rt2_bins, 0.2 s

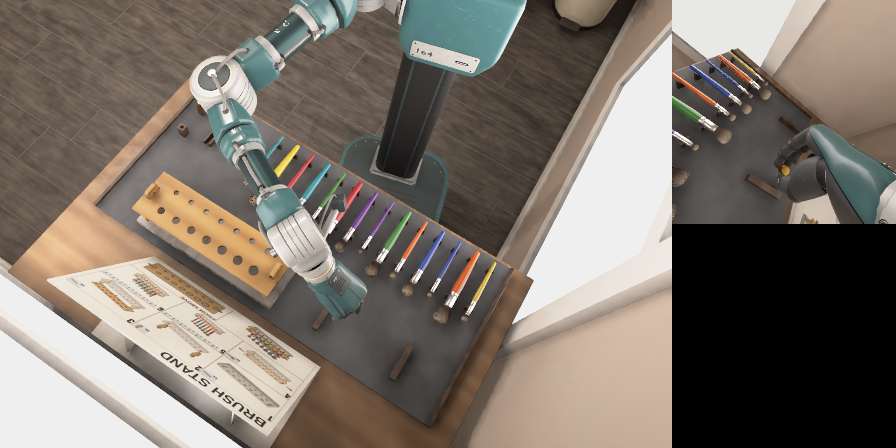R 594 -34 116, 0 -10 -100, 25 96 -10, 7, tips 15 36 124, 23 58 126, 6 58 125, -10 40 66, -21 39 60. Base. Camera 849 -14 1083, -37 -7 -92, -31 95 6

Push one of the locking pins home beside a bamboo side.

0 123 114 146 117 129 128 236 128 128 128 128 128 128 128 128 128 128 128 128 128 128 128 128 128 128
